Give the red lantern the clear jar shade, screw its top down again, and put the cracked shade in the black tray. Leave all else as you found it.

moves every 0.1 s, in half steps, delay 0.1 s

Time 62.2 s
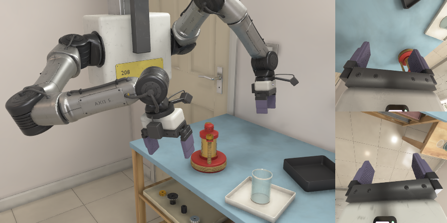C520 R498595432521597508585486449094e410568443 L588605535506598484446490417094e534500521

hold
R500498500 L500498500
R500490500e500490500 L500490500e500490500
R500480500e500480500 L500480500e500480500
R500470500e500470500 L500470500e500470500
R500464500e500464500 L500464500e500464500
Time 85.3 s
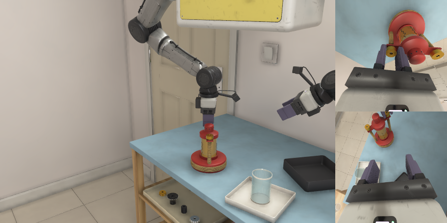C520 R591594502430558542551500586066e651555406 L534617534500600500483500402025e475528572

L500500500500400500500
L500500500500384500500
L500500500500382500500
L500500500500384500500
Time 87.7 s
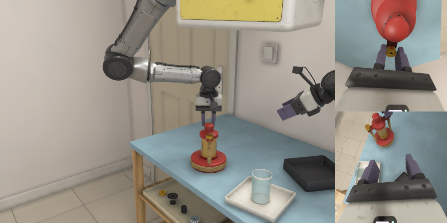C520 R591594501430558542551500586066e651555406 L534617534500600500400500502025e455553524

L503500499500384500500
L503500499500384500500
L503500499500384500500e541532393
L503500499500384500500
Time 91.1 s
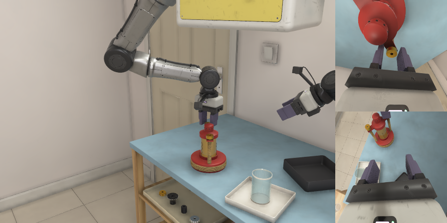C520 R591594502430558542551500586066e651555406 L534617534500600500429500571035e456548537

L500500500500616500500
L500500500500616500500
L500500500500616500500
L500498500500618500500
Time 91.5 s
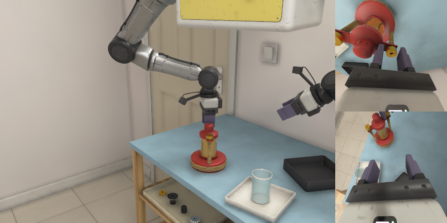C520 R591594502430558542551500586066e651555406 L534618534500600501505499600035e459542548

L500498500500618500500
L500500500499616502500
L500500500499616502500
L500500500500616500500
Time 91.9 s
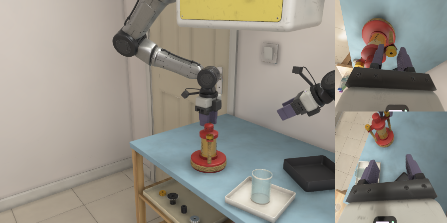C520 R591594502430558542551500586066e651555406 L534617534500600500577500563035e462538556

L500500500498616499500
L500500500500616500500
L502500501500616500500
L500500500500616500500
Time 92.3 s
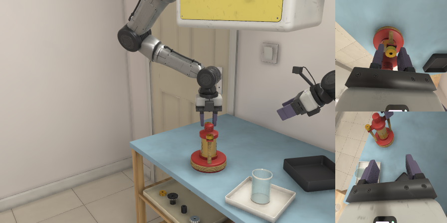C520 R591594502430558542551500586066e651555406 L534617534500600500599500486035e466534563

L500500500500616500500
L500500500500616500500
L500500500500598500500
L500500500500558500500
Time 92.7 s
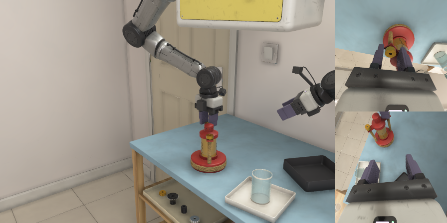C520 R591594501430558542551500586066e651555406 L534618534500600500556500417035e471531568

L500500500500522500500
hold
hold
L500500500500498500492
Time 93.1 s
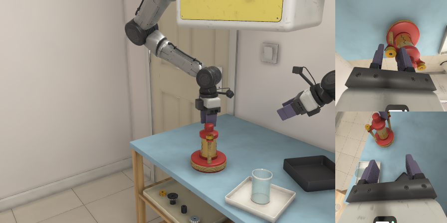C520 R591594501430558542551500586066e651555406 L534618534500600500532500405035e472530569

hold
hold
hold
L500498500500500500492
hold
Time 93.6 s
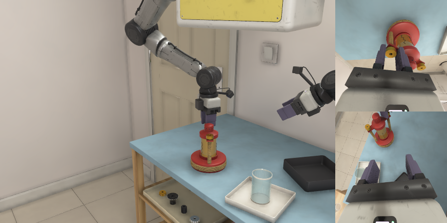C520 R591594502430558542551500586066e651555406 L534618534500600500533500406027e472530569

L501500498498496499500
L501500498498458499500
L501498498500414500492
L501498498500390500500
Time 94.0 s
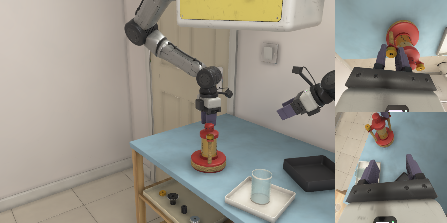C520 R591594502430558542551500586066e651555406 L534618534500600500543500410025e472531569

L501500498500384500500
L501500498498382499500
L501500498498382499500
L501498498500384500500
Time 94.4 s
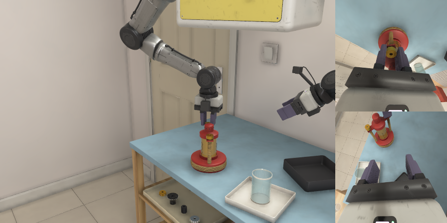C520 R591594502430558542551500586066e651555406 L534617534500600500595500468025e467534564

L501498498500384500500
L501500498500382500500
L501500498498382499500
L501500498498384499500
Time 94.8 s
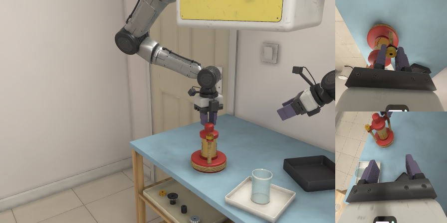C520 R591594502430558542551500586066e651555406 L534617534500600500587500549025e463537558

L501498498500384500500e485518470
L501498498500382500500
L500500500500382500500
L500500500498384499500
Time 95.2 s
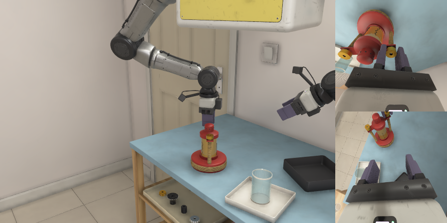C520 R591594502430558542551500586066e651555406 L534617534500600500522500597025e459541551

L500500500500384500500
L500498500500384500500
L500498500500384500500
L500498500500384500500
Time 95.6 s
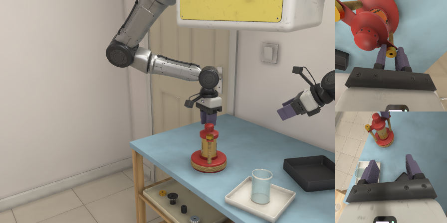C520 R591594501430558542551500586066e651555406 L534617534500600500443500582025e456546541

L502500501500382500500
L502500501500382500500
L500498500500384500500e503532417
L500498500500384500500
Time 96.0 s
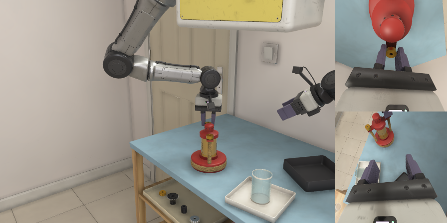C520 R591594501430558542551500586066e651555406 L534617534500600500401500512025e455553525

L500500500500384500500
L503500499500384500500
L503498499500384500500e538532395
L503500499500384500500
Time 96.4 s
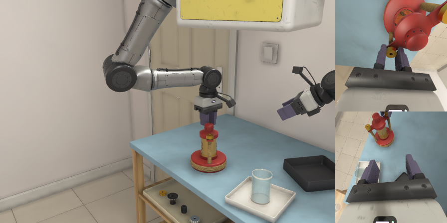C520 R591594501430558542551500586066e651555406 L533617534500600500424500435025e458560505

L503500499500384500500e559528396
L503500499500384500500
L503500499500388500500e577518404
L503500499500422500500
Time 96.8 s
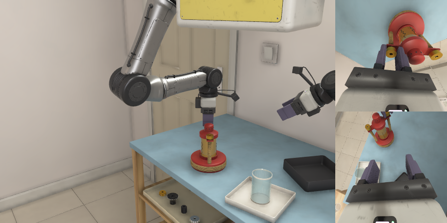C520 R591594502430558542551500586066e651555406 L533617535500600500497500400025e470566484

L503500499500464500500e540504459
hold
hold
hold
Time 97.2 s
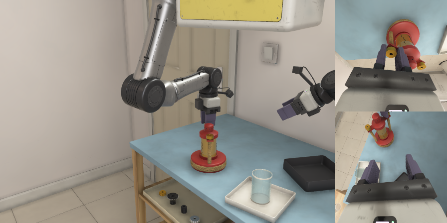C520 R591594502430558542551500586066e651555406 L533617535500600500533500406025e479567474

L503500499500500500510
hold
hold
hold
hold
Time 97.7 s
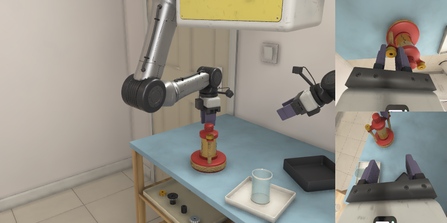C520 R591594502430558542551500586066e651555406 L534617534500600500533500406030e479567474

hold
L500498500500506500500
L500498500500542500500
L500500500502586501500e432490568
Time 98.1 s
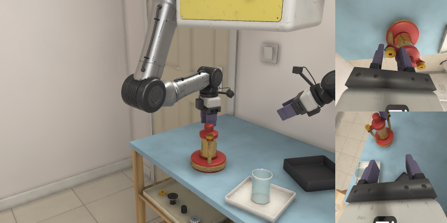C520 R591594501430558542551500586066e651555406 L534617534500600499529499404035e479567474

L497500501502610501500
L497500501500616500500
L500500500498618499500e433474608
L500500500498618499500
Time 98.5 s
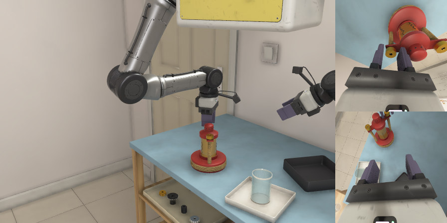C520 R591594501430558542551500586066e651555406 L534617534499600501454500411035e465564490

L499500502498616499500
L500500500498616499500e467462609
L500500500498616499500
L499500502500616500500
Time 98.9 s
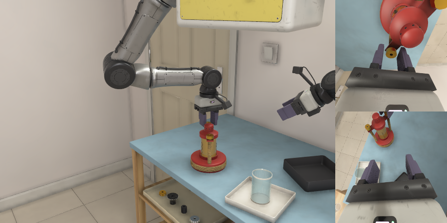C520 R591594501430558542551500586066e651555406 L534617534500600500403500475035e456558512

L500500500500616500500
L500500500498616499500
L500500500498616499500
L502500501498616499500
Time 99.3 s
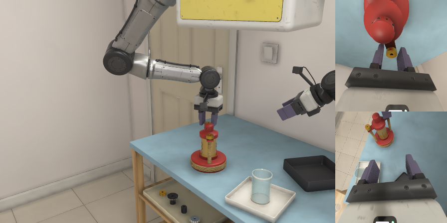C520 R591594501430558542551500586066e651555406 L533617534500600500416500555035e455550531

L500500500500616500500
L500498500500616500500
L500498500500616500500
L502500501498616499500
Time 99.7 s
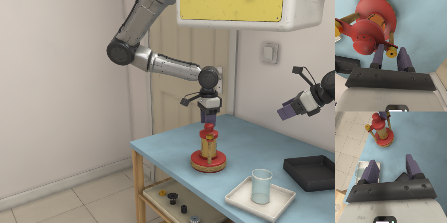C520 R591594502430558542551500586066e651555406 L533617534500600500484500599035e457544544

L500500500498616499500
L500500500500616500500
L500500500500616500500
L502500501500616500500
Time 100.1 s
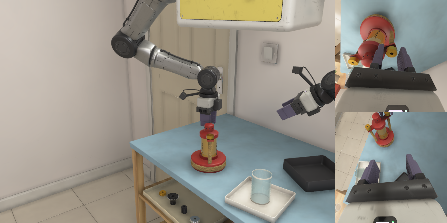C520 R591594502430558542551500586066e651555406 L533617534500600500562500578035e461539554

L500500500500616500500
L500500500500616500500
L500500500500616500500
L500500500500618500500
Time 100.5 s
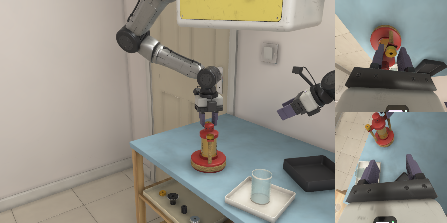C520 R591594501430558542551500586066e651555406 L533617534500600500600500507035e465536560

L500500500500618500500
L500498500500616500500
L500498500500616500500
L500500500500616500500
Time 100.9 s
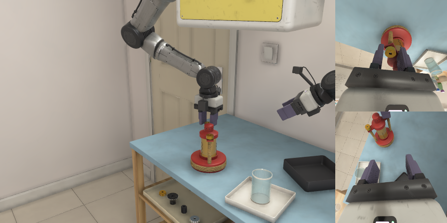C520 R591594502430558542551500586066e651555406 L533617534500600500572500430035e469532566

L500500500500616500500
L500500500500614500500
L500500500500588500500
L500500500500556500500
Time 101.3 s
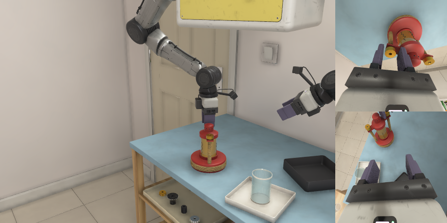C520 R591594502430558542551500586066e651555406 L533617534500600500499500400035e473529570

L500500500500528500500
hold
hold
L500500500499500502492
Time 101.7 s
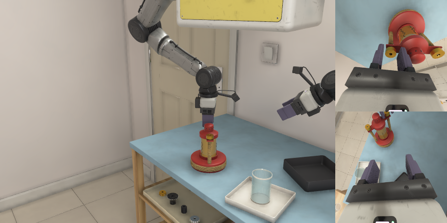C520 R591594502430558542551500586066e651555406 L533617534500600500481500402035e475528572

hold
hold
hold
hold
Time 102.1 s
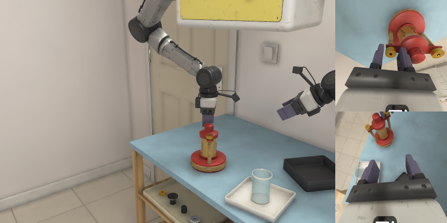C520 R591594501430558542551500586066e651555406 L533617534499600500480500402032e475528572

L500500500501498498492
hold
L501500498500500500500
L501500498500496500500
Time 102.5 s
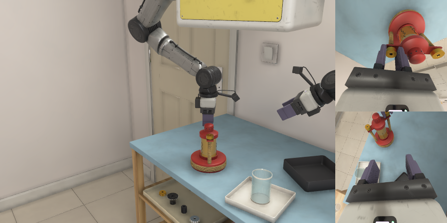C520 R591594502430558542551500586066e651555406 L533617534500600500481500402025e475528572

L501500498498458499492
L501500498498414499500
L501500498500390500500
L501500498500384500500
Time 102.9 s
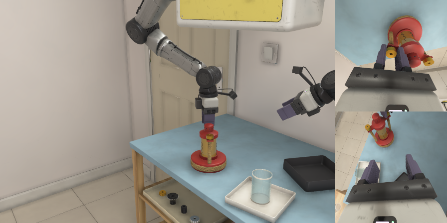C520 R591594502430558542551500586066e651555406 L533617534500600500520500402025e473529570

L501500498498382499500
L499500497498382499500
L499500497500384500500
L499500497500384500500
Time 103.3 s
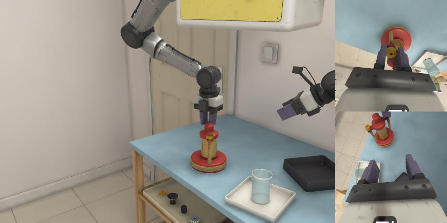C520 R591594502430558542551500586066e651555406 L533617535500600500586500449025e469532565

L499500497498382499500
L501500498498382499500
L501500498500382500500
L501500498500384500500
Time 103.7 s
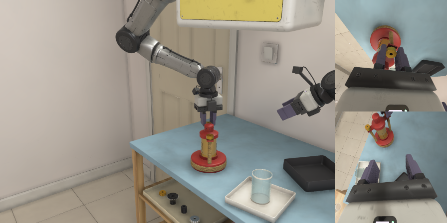C520 R591594502430558542551500586066e651555406 L533617535500600500596500529025e464536560

L501500498500382500500
L501500498498382499500
L501500498498382499500
L501500498500384500500
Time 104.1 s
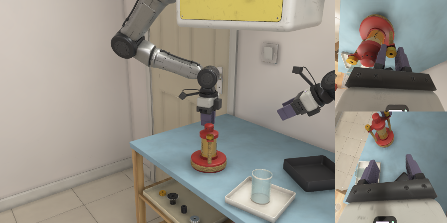C520 R591594502430558542551500586066e651555406 L533617534500600500542500591025e460540553

L503500499500384500500
L503500499500384500500e487522458
L500500500500382500500
L500500500500384500500
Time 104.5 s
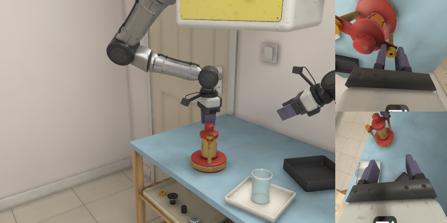C520 R591594501430558542551500586066e651555406 L533617534500600500461500592025e457544544

L500500500500384500500
L500500500500384500500
L500500500500382500500
L500500500500382500500
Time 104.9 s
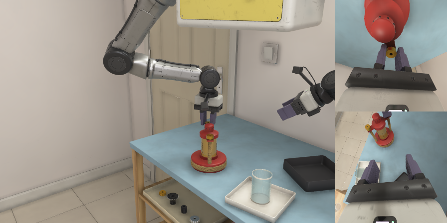C520 R591594501430558542551500586066e651555406 L533617534500600500406500533025e455550532

L500500500500384500500
L500500500500384500500
L500500500500384500500e523536402
L500500500500384500500
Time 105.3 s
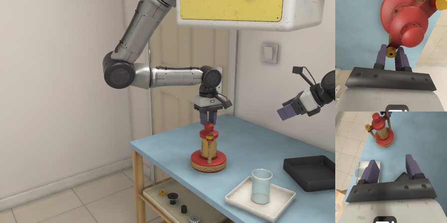C520 R591594501430558542551500586066e651555406 L533617534500600500412500452025e456557512

L501500498500384500500
L501500498500388500500e555526396
L503496499500412500500
L501492498500442500500
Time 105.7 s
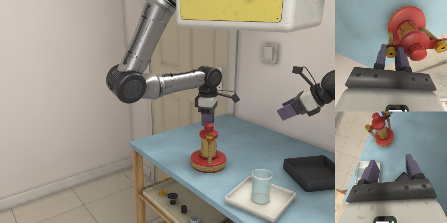C520 R591594502430558542551500586066e651555406 L533617534500600500474500403025e464564491

L501486498500458500500
L503480499500462500500
L503470499500468500500e520506479
L502466501500476500500e513504487
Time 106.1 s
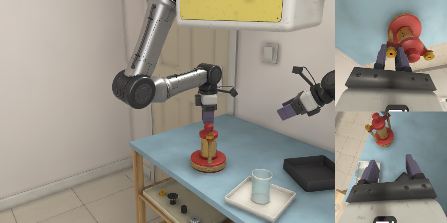C520 R591594501430558542551500586066e651555406 L533614534500600500505500400025e471566481

L499474502500486500500
hold
hold
hold
